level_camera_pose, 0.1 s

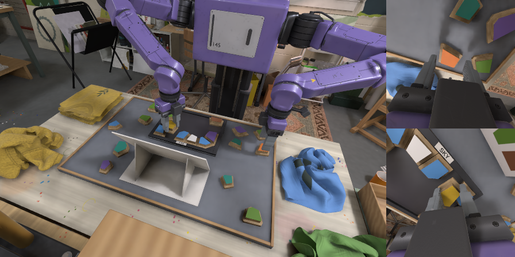R -63 479 545, -1 100 1, -77 0 -64, 36. L 278 484 482, -1 100 0, 15 0 99, 55. Base. Camera 552, 3 67 74, 100 -4 0
R484620386499600501423500436036 L570621371499600500515500599055 B500500500

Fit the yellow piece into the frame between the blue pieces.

R484621385499600500425499434034 L570622370500600500515500599055
